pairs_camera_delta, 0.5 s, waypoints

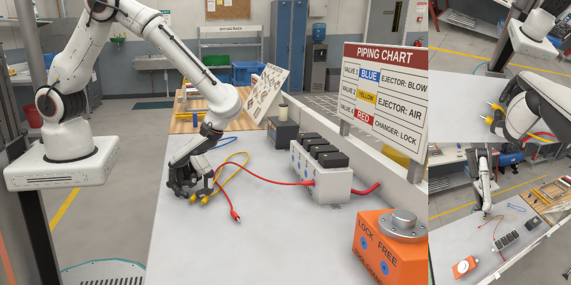R -59 162 911, 16 98 13, -90 9 43, 9, tips 24 45 154, 25 89 156, 9 62 105, -14 57 94, -30 55 85. Base. Camera 460, -3 -94 -34

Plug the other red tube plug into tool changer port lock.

position x=+6 y=+1 z=-2 grip=-9 thumb thumb_x=+0 thumb_y=+6 thumb_z=+0 index index_x=+1 index_y=-9 index_z=+0 middle middle_x=+0 middle_y=+1 middle_z=+0 ring ring_x=+0 ring_y=+1 ring_z=-1 little little_x=+0 little_y=+0 little_z=+0 | base forward=+0 left=+0 turn_left=+0.0
